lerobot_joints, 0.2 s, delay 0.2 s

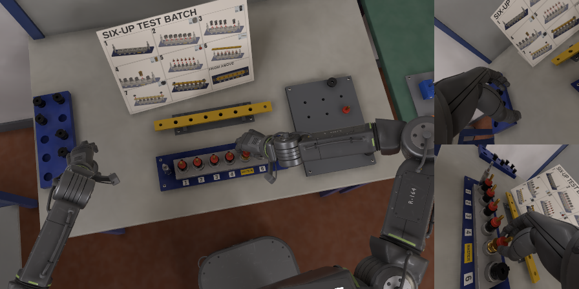R joints 101 42 -120 120 53 -38 54, 471 -71 78, 0 1 -100, 74 68 1, 14, tips 12 26 104, 21 53 105, 5 52 105, -8 36 47, -18 35 43. L joints 104 72 -103 109 69 -60 43, 543 331 183, 0 0 -100, -100 0 0, 52, tips 12 -7 104, 20 -72 105, 5 -72 105, -8 -34 55, -18 -33 50. Torso joints 749. Base. Camera 246 88 1170, 24 -7 -97, -30 -95 0
{"right_j1.pos": 100.6, "right_j2.pos": 42.4, "right_j3.pos": -119.9, "right_j4.pos": 119.6, "right_j5.pos": 53.0, "right_j6.pos": -38.5, "right_j7.pos": 54.2, "right_grip.pos": 18, "right_thumb_x.pos": 12.2, "right_thumb_y.pos": 25.7, "right_thumb_z.pos": 103.8, "right_index_x.pos": 20.8, "right_index_y.pos": 52.6, "right_index_z.pos": 105.1, "right_middle_x.pos": 4.5, "right_middle_y.pos": 52.4, "right_middle_z.pos": 104.6, "right_ring_x.pos": -8.4, "right_ring_y.pos": 35.8, "right_ring_z.pos": 46.8, "right_little_x.pos": -18.3, "right_little_y.pos": 35.2, "right_little_z.pos": 42.7, "left_j1.pos": 103.5, "left_j2.pos": 71.7, "left_j3.pos": -102.8, "left_j4.pos": 108.8, "left_j5.pos": 69.5, "left_j6.pos": -59.7, "left_j7.pos": 43.4, "left_grip.pos": 65, "left_thumb_x.pos": 12.4, "left_thumb_y.pos": -6.8, "left_thumb_z.pos": 104.4, "left_index_x.pos": 20.1, "left_index_y.pos": -71.7, "left_index_z.pos": 105.4, "left_middle_x.pos": 5.3, "left_middle_y.pos": -71.6, "left_middle_z.pos": 105.0, "left_ring_x.pos": -8.0, "left_ring_y.pos": -34.1, "left_ring_z.pos": 55.0, "left_little_x.pos": -17.5, "left_little_y.pos": -32.6, "left_little_z.pos": 50.1, "t1.pos": 749.1, "forward.pos": 0.0, "left.pos": 0.0, "turn_left.pos": 0.0}

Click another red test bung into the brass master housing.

{"right_j1.pos": 98.8, "right_j2.pos": 42.1, "right_j3.pos": -119.8, "right_j4.pos": 118.8, "right_j5.pos": 51.1, "right_j6.pos": -38.2, "right_j7.pos": 54.8, "right_grip.pos": 1, "right_thumb_x.pos": 14.2, "right_thumb_y.pos": 42.8, "right_thumb_z.pos": 97.8, "right_index_x.pos": 18.6, "right_index_y.pos": 41.7, "right_index_z.pos": 101.2, "right_middle_x.pos": 4.6, "right_middle_y.pos": 45.3, "right_middle_z.pos": 101.6, "right_ring_x.pos": -8.6, "right_ring_y.pos": 35.9, "right_ring_z.pos": 46.5, "right_little_x.pos": -17.7, "right_little_y.pos": 34.5, "right_little_z.pos": 42.5, "left_j1.pos": 103.5, "left_j2.pos": 71.6, "left_j3.pos": -102.8, "left_j4.pos": 108.6, "left_j5.pos": 69.5, "left_j6.pos": -59.7, "left_j7.pos": 43.4, "left_grip.pos": 65, "left_thumb_x.pos": 12.5, "left_thumb_y.pos": -6.8, "left_thumb_z.pos": 104.4, "left_index_x.pos": 20.1, "left_index_y.pos": -71.8, "left_index_z.pos": 105.4, "left_middle_x.pos": 5.2, "left_middle_y.pos": -71.8, "left_middle_z.pos": 105.1, "left_ring_x.pos": -8.1, "left_ring_y.pos": -34.2, "left_ring_z.pos": 54.9, "left_little_x.pos": -17.3, "left_little_y.pos": -32.6, "left_little_z.pos": 50.1, "t1.pos": 749.0, "forward.pos": 0.0, "left.pos": 0.2, "turn_left.pos": 0.0}
